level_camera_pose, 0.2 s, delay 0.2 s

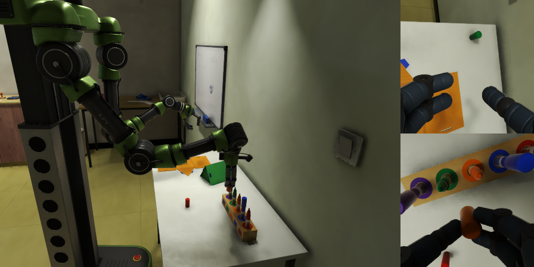R 131 533 891, -1 100 -6, 1 -6 -100, 7, tips 0 -12 144, 12 14 146, -12 10 146. L -24 478 1476, 40 84 36, 90 -43 0, 29, tips 0 24 145, 12 -22 146, -12 -22 146. Base. Camera 1458, 1 34 94, 100 -3 0
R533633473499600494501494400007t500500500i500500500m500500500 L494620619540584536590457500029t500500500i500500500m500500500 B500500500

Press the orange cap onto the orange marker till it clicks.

R544629468500600493497493400000t500524487i500477489m500480490 Lt500500501
